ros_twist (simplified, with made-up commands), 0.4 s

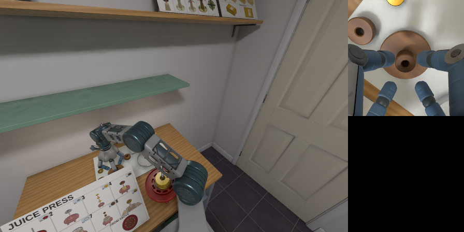R 631 162 85, 0 0 -100, 2 -100 0, 48, tips 0 -34 157, 34 0 157, 0 33 157, -33 0 156. Base. Camera 14 114 782, 69 -46 -55, -55 -83 0

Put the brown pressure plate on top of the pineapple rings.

twist: {linear: {x: -0.003, y: 0.001, z: -0.058}, angular: {x: 0.00, y: 0.00, z: 0.00}}
gripper: {position: 0.053}
thumb: {thumb_x: 0.000, thumb_y: 0.000, thumb_z: 0.000}
index: {index_x: 0.000, index_y: 0.000, index_z: 0.000}
middle: {middle_x: 0.000, middle_y: 0.000, middle_z: 0.000}
ring: {ring_x: 0.000, ring_y: 0.000, ring_z: 0.000}
cmd_vel: {linear: {x: 0.000, y: 0.000}, angular: {z: 0.000}}
